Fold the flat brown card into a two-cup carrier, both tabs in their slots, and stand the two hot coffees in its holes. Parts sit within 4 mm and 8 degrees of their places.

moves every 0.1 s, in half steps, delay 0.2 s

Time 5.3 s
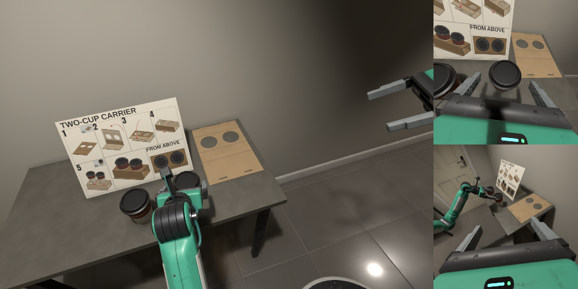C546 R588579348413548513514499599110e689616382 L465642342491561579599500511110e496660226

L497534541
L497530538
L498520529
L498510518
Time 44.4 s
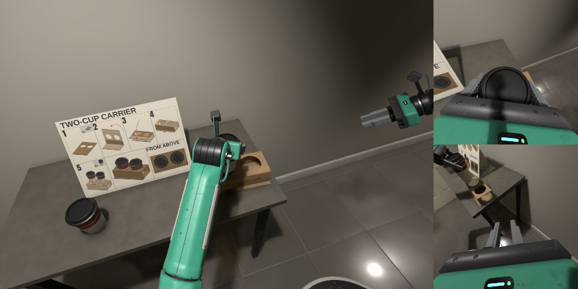C546 R615620386425561525532500595022e735632351 L506627374521563574596500472092e476628250

L567510522500508500500
L548506514500506500500
L531502508
L513500501500502500500
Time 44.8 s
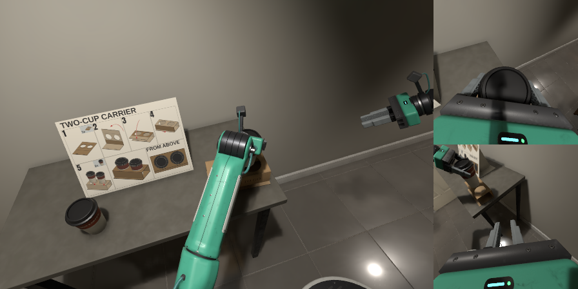C546 R615620386425561525532500595022e735632351 L522630380527563573594500465092e480631259

L504498498
hold
hold
hold
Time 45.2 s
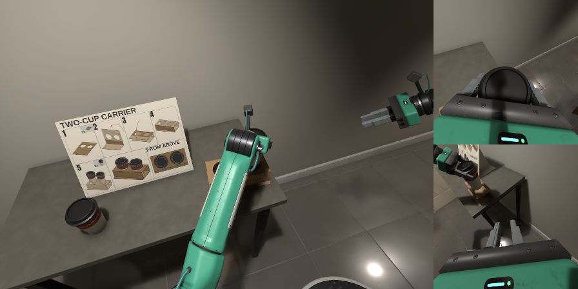C546 R615620386425561525532500595022e735632351 L525631381528563572593500464092e481631260

hold
hold
L498496496
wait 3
L498502499
L498510499
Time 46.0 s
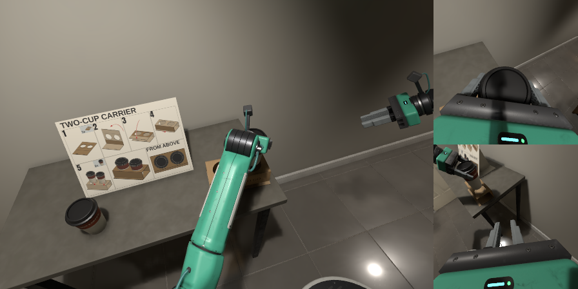C546 R615620386425561525532500595022e735632351 L525631381528563572593500464092e481631260

L499522502
L500534504
L499544502
L498550499
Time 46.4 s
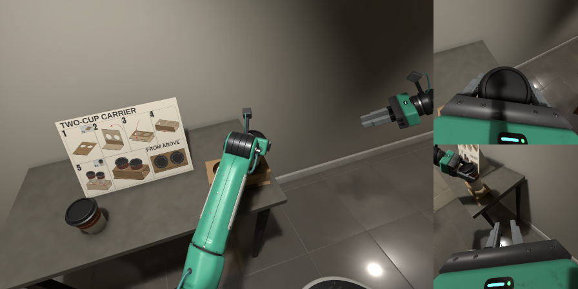C546 R615620386425561525532500595022e735632351 L524636382528563572593500464092e482633259

L499550497
L499548497
L500538496
L500524496
